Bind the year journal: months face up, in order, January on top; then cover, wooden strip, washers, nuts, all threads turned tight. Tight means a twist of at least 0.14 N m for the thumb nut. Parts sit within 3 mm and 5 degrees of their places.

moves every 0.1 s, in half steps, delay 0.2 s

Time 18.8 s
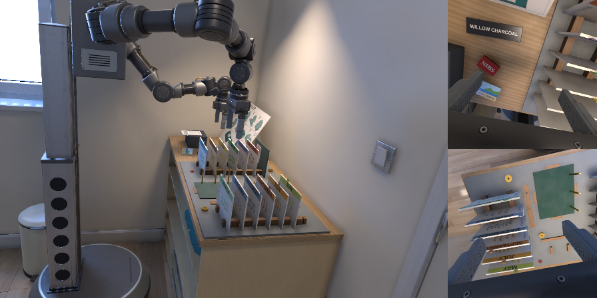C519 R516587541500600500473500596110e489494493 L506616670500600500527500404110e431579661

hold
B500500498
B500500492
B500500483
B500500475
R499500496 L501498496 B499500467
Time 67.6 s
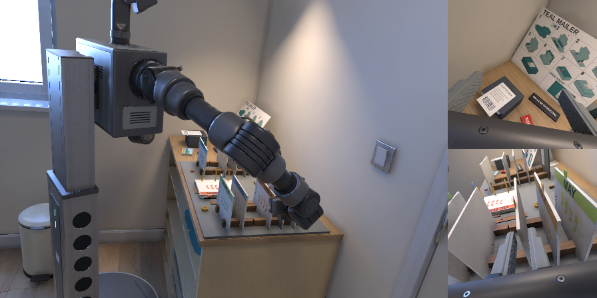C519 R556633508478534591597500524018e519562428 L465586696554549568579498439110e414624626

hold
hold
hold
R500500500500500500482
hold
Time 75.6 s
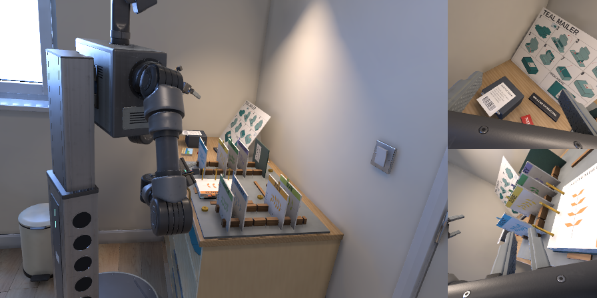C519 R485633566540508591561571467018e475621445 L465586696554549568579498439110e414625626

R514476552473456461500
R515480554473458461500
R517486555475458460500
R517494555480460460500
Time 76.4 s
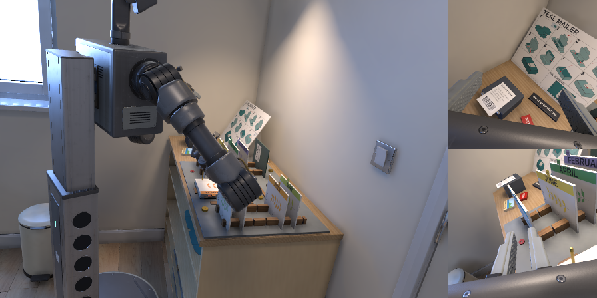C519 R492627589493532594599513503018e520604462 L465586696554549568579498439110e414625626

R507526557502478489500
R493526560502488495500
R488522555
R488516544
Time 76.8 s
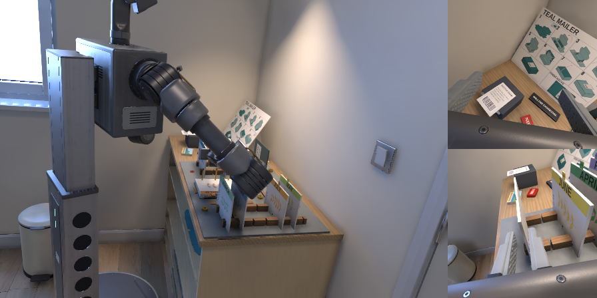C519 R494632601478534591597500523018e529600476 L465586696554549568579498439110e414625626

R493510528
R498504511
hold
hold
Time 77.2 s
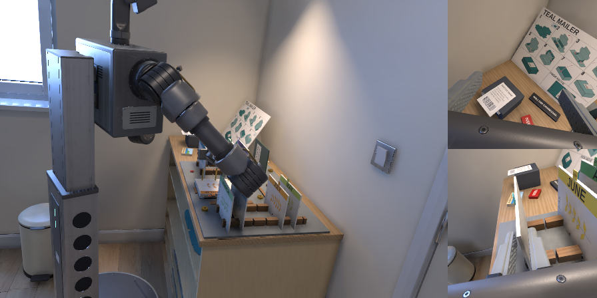C519 R492635609477534591597500524018e527604485 L465586696554549568579498439110e414624626

hold
R500500500500500500482
hold
hold
hold
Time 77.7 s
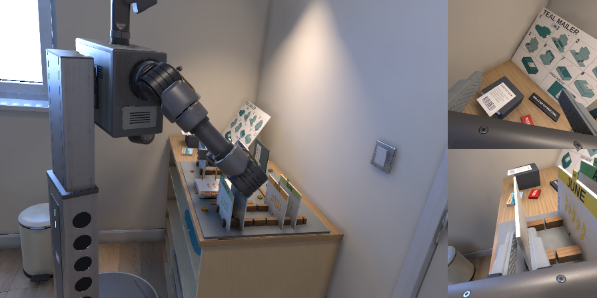C519 R492635609478534591597500524018e527604486 L465586696554549568579498439110e414624626

hold
hold
R498488501
R498470501
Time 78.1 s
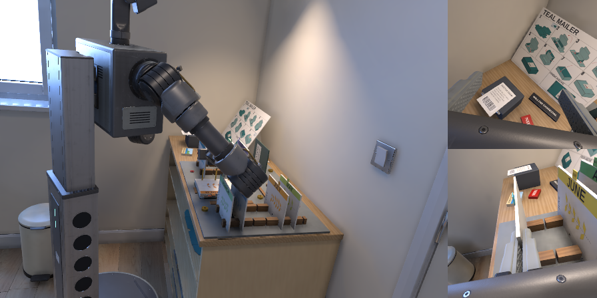C519 R492635609478534591597500524004e527604486 L465586696554549568579498439110e414624626

R500446500500500500500
R500424500
R501416496505504507500
R498426488512510517500
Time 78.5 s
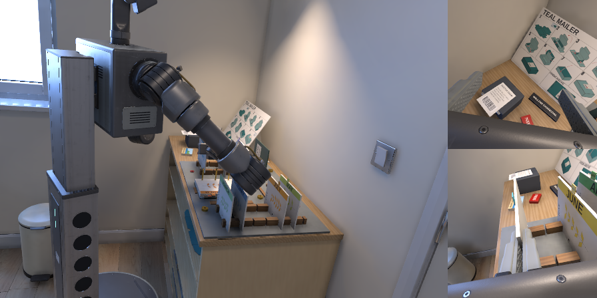C519 R492627609478535591597500524004e529602486 L465586696554549568579498439110e414625626

R497444480522516526500
R501458472528522532500
R500468464531526540500e440550438
R502480459532528542500
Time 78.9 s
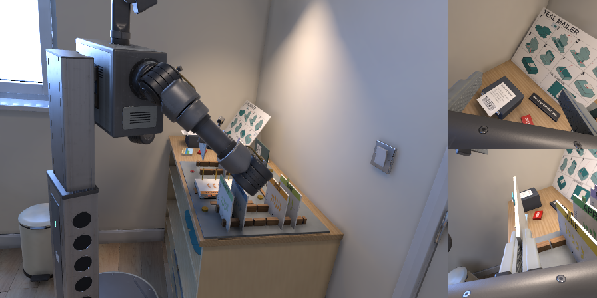C519 R492613606482522596598512516004e530600482 L465586696554549568579498439110e414625626

R503490454534530543500
R505500447535532545500
R505508443533534546500
R505516441533534546500
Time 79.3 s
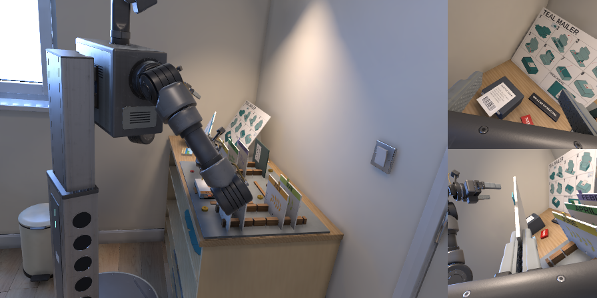C519 R493609597500496600592540502004e515612469 L465586696554549568579498439110e414624626

R506524439533536546500
R506530439531536546500
R506536439529536547500
R506542439527534546500e391526492
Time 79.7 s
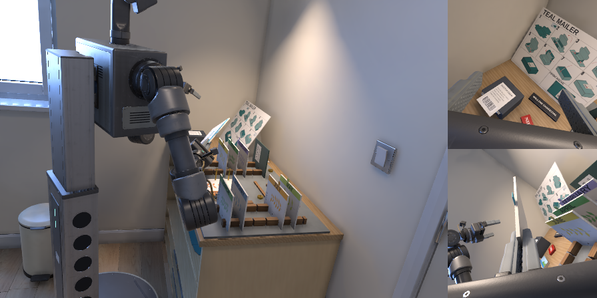C519 R494613584530478593572569494004e492623460 L465586696554549568579498439110e414624626

R506548439525536546500e393522497
R505552441523536547500
R504558446520534550500
R505558454515530548500
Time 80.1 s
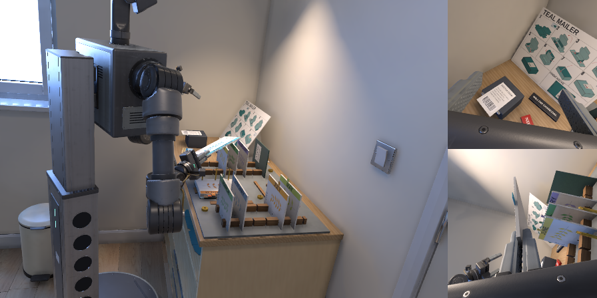C519 R496622571560477577542591494004e469628457 L465586696554549568579498439110e414624626

R503558461511528543500
R502556470509524537500
R500546481506514528500
R501532491502506512500
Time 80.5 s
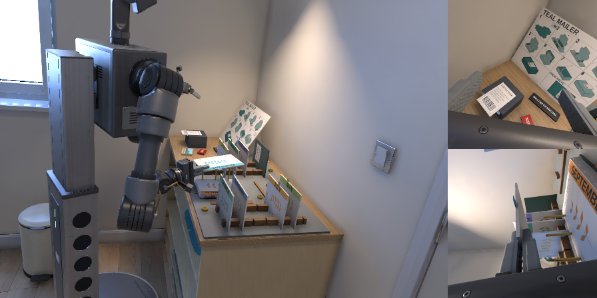C519 R497634561580494559509600499004e449630459 L465586696554549568579498439110e414624626

R501520497
R500510500
hold
hold
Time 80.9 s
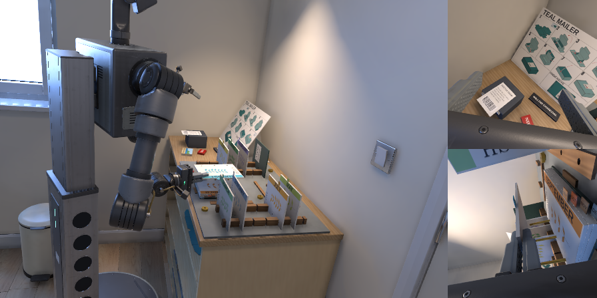C519 R497640559583500556500600500004e444630460 L465586696554549568579498439110e414624626

hold
R504496501500508500500
R506496500500516500500
R504500501502514499500
R500504500
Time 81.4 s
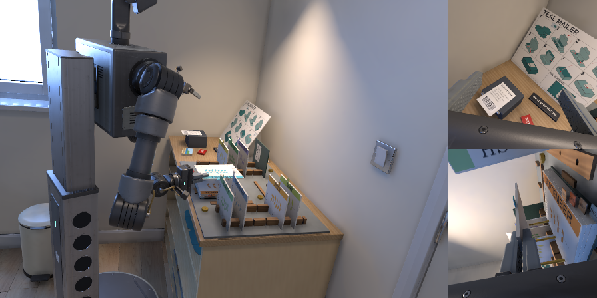C519 R497640559584500554500600500004e443630462 L465586696554549568579498439110e414624626

R500502500500500500500
hold
hold
hold
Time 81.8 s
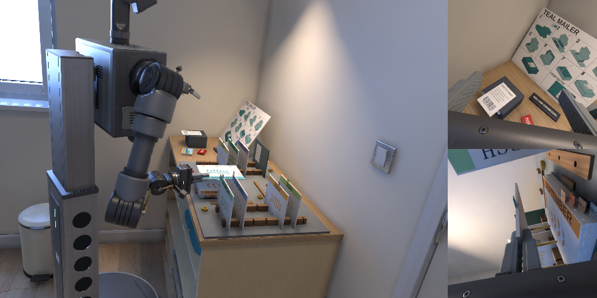C519 R498641560587500549500600500004e440631465 L464586696554549568579498439110e414624626

R500504500
R499508498
R499512498
R499516498
